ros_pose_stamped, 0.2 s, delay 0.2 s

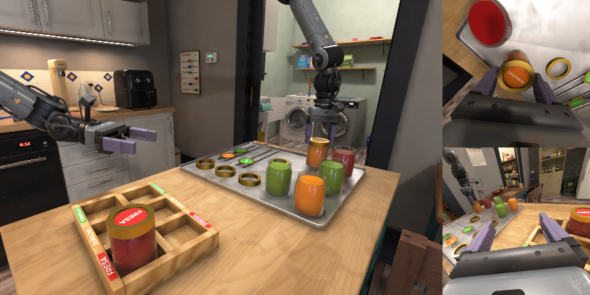R 241 5 173, 66 74 -10, 75 -67 0, 94. L 303 625 108, 0 0 -100, -57 -82 0, 72. Base. Camera 809 -110 330, -81 50 -30, 52 86 1
right_pose: {position: {x: 0.2409, y: 0.0052, z: 0.1728}, orientation: {x: -0.678, y: -0.302, z: -0.612, w: 0.275}}
right_gripper: {position: 0.0939}
left_pose: {position: {x: 0.3028, y: 0.6254, z: 0.1075}, orientation: {x: -0.955, y: 0.296, z: 0.000, w: 0.001}}
left_gripper: {position: 0.0721}
base: {forward: 0.0000, left: 0.0000, turn_left: 0.000}

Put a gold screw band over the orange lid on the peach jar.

right_pose: {position: {x: 0.2406, y: 0.0046, z: 0.1729}, orientation: {x: -0.678, y: -0.302, z: -0.612, w: 0.275}}
left_pose: {position: {x: 0.3048, y: 0.6007, z: 0.1468}, orientation: {x: -0.965, y: 0.262, z: 0.001, w: 0.001}}
left_gripper: {position: 0.0605}
